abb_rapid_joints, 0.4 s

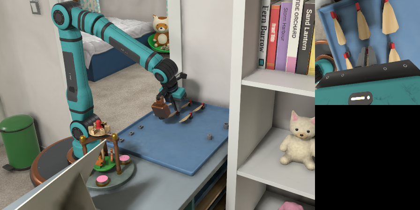R joints -1 -5 122 24 63 84, 572 90 820, 3 37 -93, 100 -7 0, 7. Camera 1266 -1148 1494, -49 76 -42, 85 52 -6
MoveAbsJ [-0.9,-4.9,121.7,24.4,63.4,83.9], vmax, fine, tool0;
g_MoveTo 6.7;

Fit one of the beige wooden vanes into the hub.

MoveAbsJ [-0.6,-5.6,120.4,24.0,65.2,84.5], vmax, fine, tool0;
g_MoveTo 0.4;
